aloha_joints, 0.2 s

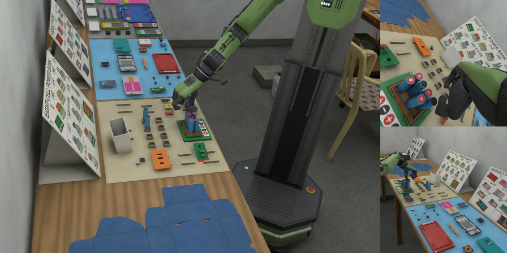R joints -1 30 98 -69 34, 464 -410 87, -7 -18 -98, 87 -50 3, 11, tips 18 28 107, 18 66 108, 6 43 74, -10 40 65. Torso joints 829. Base. Camera 1647 34 922, -77 -26 -59, -39 92 10
[-0.016, 0.526, 1.702, -1.204, 0.597, 0.12, 0.018, 0.028, 0.107, 0.018, 0.066, 0.108, 0.006, 0.043, 0.074, -0.010, 0.040, 0.065, 0.829, 0.000, 0.000, 0.000]

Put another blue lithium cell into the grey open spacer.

[0.088, 0.537, 1.561, -1.199, 0.687, 0.12, 0.018, 0.028, 0.107, 0.018, 0.065, 0.108, 0.006, 0.043, 0.074, -0.010, 0.040, 0.065, 0.829, 0.000, 0.000, 0.000]
